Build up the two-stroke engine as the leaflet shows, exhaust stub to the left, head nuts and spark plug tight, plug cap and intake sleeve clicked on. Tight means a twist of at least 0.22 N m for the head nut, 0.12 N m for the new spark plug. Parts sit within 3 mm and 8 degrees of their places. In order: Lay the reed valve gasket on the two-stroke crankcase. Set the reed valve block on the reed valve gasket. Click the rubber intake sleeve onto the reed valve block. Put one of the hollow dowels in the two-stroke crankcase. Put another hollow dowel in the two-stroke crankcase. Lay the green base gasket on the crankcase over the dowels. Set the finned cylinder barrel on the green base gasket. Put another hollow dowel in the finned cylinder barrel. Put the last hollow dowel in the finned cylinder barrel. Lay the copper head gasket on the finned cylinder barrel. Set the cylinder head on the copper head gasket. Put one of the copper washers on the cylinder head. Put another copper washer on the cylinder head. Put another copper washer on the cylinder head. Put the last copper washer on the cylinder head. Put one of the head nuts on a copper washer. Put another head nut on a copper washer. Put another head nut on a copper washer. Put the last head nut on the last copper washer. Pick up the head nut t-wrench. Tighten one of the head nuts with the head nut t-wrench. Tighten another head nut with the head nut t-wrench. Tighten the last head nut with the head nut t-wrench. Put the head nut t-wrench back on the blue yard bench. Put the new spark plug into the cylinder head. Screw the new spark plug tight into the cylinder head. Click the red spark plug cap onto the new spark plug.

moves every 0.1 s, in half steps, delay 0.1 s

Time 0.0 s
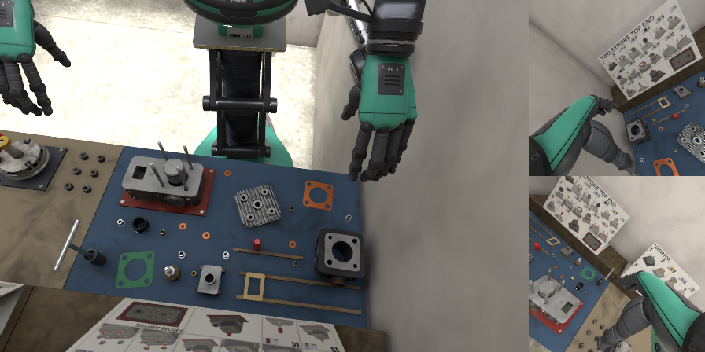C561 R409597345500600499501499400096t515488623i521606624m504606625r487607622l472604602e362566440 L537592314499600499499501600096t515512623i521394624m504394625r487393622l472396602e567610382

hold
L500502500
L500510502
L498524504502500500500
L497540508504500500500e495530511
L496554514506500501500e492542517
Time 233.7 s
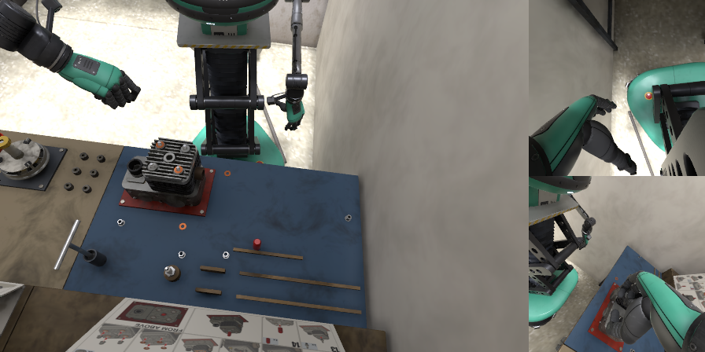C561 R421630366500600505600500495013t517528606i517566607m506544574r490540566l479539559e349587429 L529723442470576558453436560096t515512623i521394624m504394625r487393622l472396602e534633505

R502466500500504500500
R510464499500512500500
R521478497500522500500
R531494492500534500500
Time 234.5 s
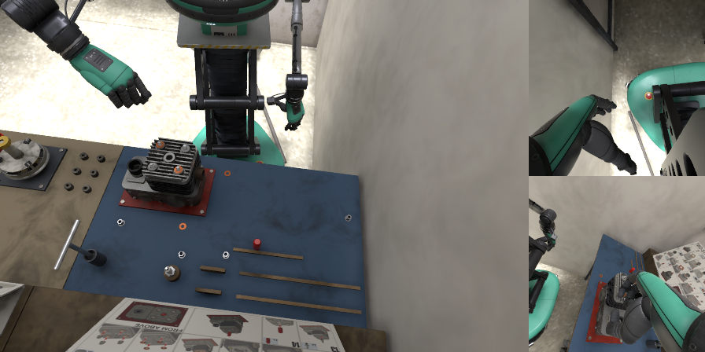C561 R433627363502600506586501449013t517527606i517566607m506544574r490540566l479539559e349587428 L529723442470576558453436560096t515512623i521394624m504394625r487393622l472396602e534633505

R560520487498568502500
R560520487498570502500
R560518485498570500500
R561518483498570500500e554556406
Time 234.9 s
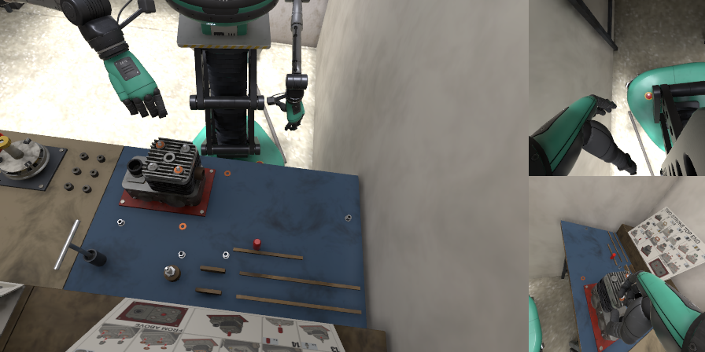C561 R445631360504600504551501414013t517527606i517566607m506544574r490540566l479539559e354596415 L529723442470576558453436560096t515512623i521394624m504394625r487393622l472396602e534633505

R561518483498570500500
R560518485498570502500
R560520485498570502500
R560520485498570502500e618540410
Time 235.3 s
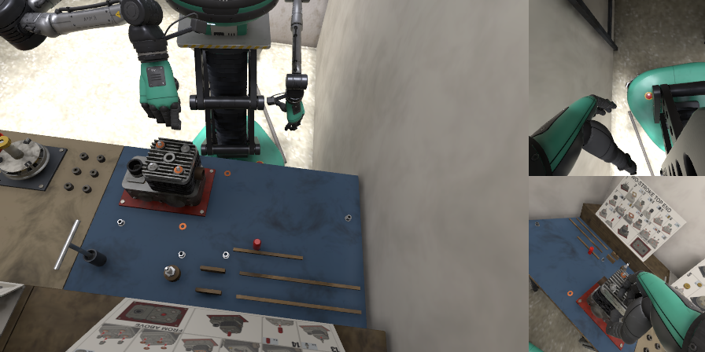C561 R458635357506600501502501400013t517527606i517566607m506544574r490540566l479539559e372608395 L529723442470576558453436560096t515512623i521394624m504394625r487393622l472396602e534633505

R560520487500570502500e619512416
R562520488502570502500e615466418
R562522488501568504500e609416421
R554524487500564504500e602406438
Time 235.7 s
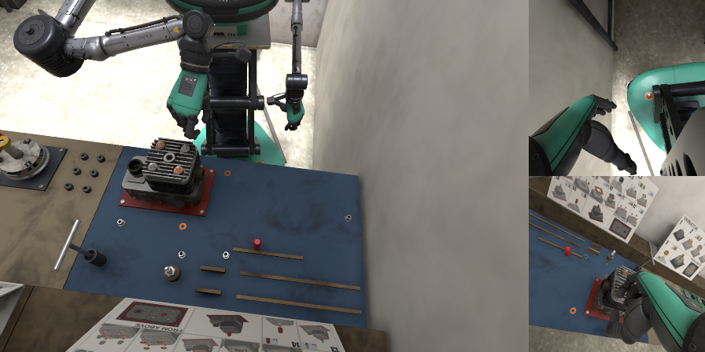C561 R471640354505600499453501412013t517527606i517566607m506544574r490540566l479539559e396602378 L529723442470576558453436560096t515512623i521394624m504394625r487393622l472396602e534633505

R546530486498560502500e594430461
R539550491498548500500e581464478
R531572494500536500500e566486488
R519598496502522500500e547502496
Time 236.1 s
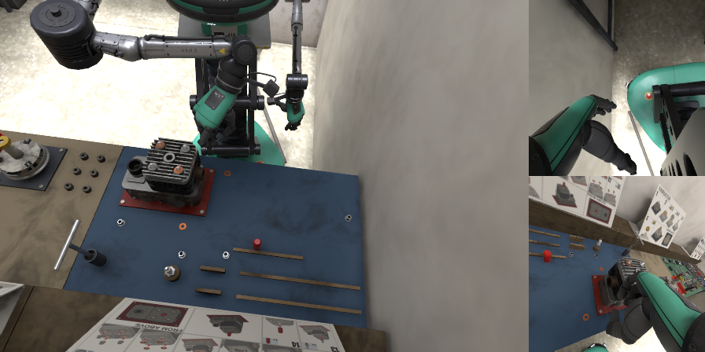C561 R480651352503600496425500434013t517527606i517566607m506544574r490540566l479539559e414593372 L529723442470576558453436560096t515512623i521394624m504394625r487393622l472396602e534633505

R508612497500512498500e534522502
R502610500e522540505
R500594502
R500566502e507544509
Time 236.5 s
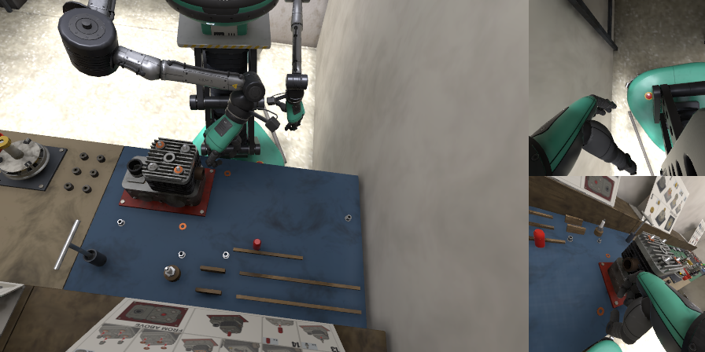C561 R481673352503600496421500438013t517527606i517566607m506544574r490540566l479539559e419599373 L529723442470576558453436560096t515512623i521394624m504394625r487393622l472396602e534633505

R500542502e503532508
R502522502
hold
hold
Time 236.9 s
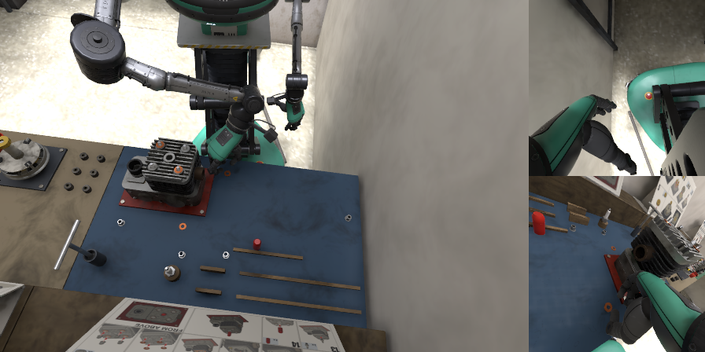C561 R481679352503600496422500438013t517527606i517566607m506544574r490540566l479539559e420604374 L529723442470576558453436560096t515512623i521394624m504394625r487393622l472396602e534633505

hold
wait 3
R500516498
R500532496
R500536498500500502500
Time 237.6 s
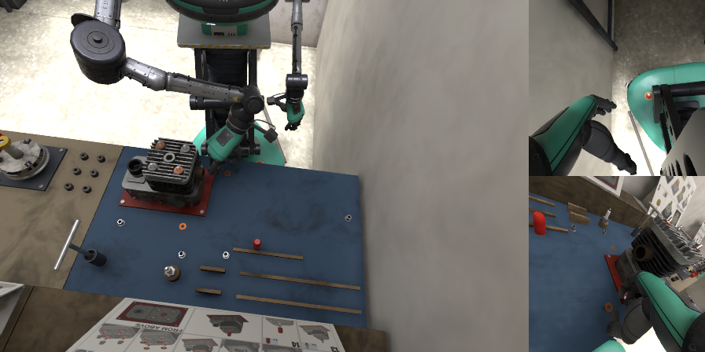C561 R481682351503600496422500438013t517527606i517566607m506544574r490540566l479539559e421605374 L529723442470576558453436560096t515512623i521394624m504394625r487393622l472396602e534633505

R500530498
R500518500
hold
hold
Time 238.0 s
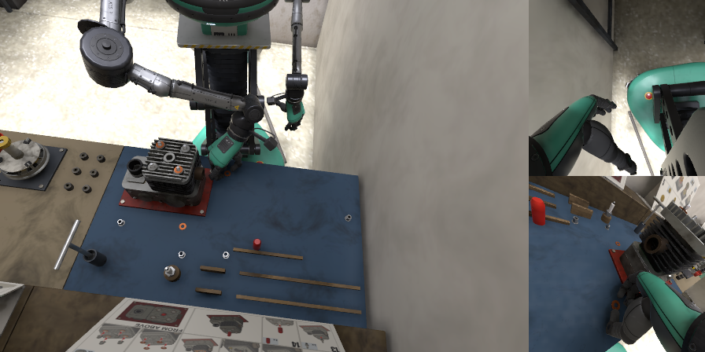C561 R481687351502600496421499438013t517527606i517566607m506544574r490540566l479539559e422608375 L529723442470576558453436560096t515512623i521394624m504394625r487393622l472396602e534633505

hold
R500500500
R500502500
R500504500
R500504500
